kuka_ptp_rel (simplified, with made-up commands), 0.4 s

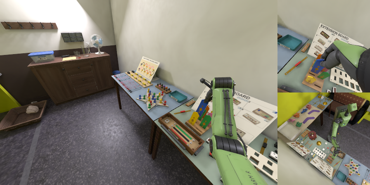R joints 54 25 76 -96 41, 670 -404 1033, 15 11 -98, 60 -80 0, 0, tips 15 39 124, 23 53 126, 6 54 125, -10 43 56. Torso joints 675. Base. Camera 138 9 1447, 81 8 -58, 10 -99 0

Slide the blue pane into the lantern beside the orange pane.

PTP_REL {A1 -0.02, A2 0.04, A3 -0.08, A4 0.11, A5 -0.01}
SET_torso({t1 9.3})
